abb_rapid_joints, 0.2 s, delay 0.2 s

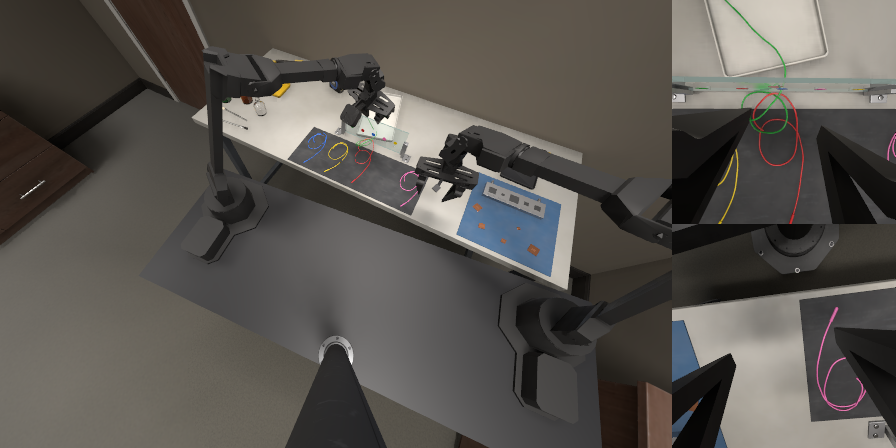R joints 57 19 89 2 74 56, 286 -101 124, -5 -1 -100, -2 100 -1, 66. L joints 39 24 78 -9 60 -158, 487 154 149, 31 -8 -95, -35 -94 -3, 45. Camera -151 23 682, 39 16 -91, 38 -92 0
T_ROB_R: MoveAbsJ [57.5,19.3,89.0,2.2,74.0,55.9], vmax, fine, tool0;
T_ROB_R: g_MoveTo 66.0;
T_ROB_L: MoveAbsJ [39.4,24.4,78.1,-8.7,60.5,-158.1], vmax, fine, tool0;
T_ROB_L: g_MoveTo 44.7;

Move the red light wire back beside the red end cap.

T_ROB_L: MoveAbsJ [43.4,22.5,91.6,-8.6,51.2,-159.0], vmax, fine, tool0;
T_ROB_L: g_MoveTo 35.7;
